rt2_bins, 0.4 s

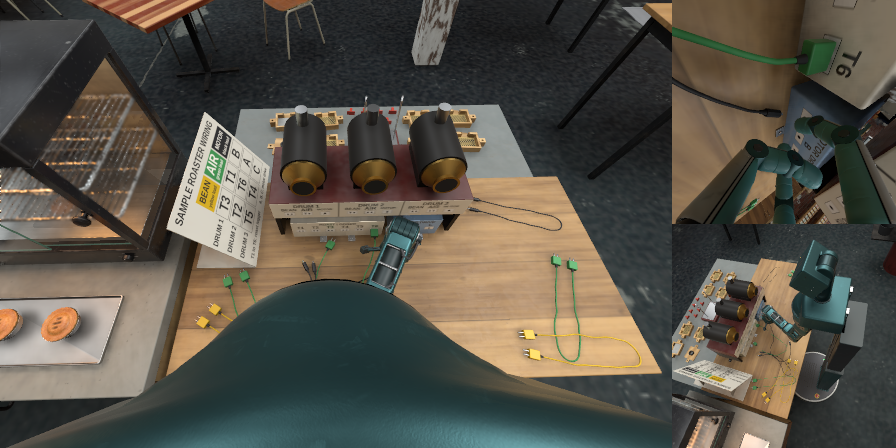R 482 -230 55, 57 -36 -74, 63 -40 67, 34, tips 0 29 107, 20 12 153, -20 12 152. Base. Head -3 60. Camera 96 -3 852, 50 -2 -87, -5 -100 0

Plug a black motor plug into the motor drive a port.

0 128 128 112 128 128 126 197 128 128 128 128 128 128 128 128 128 128 128 128 128 128
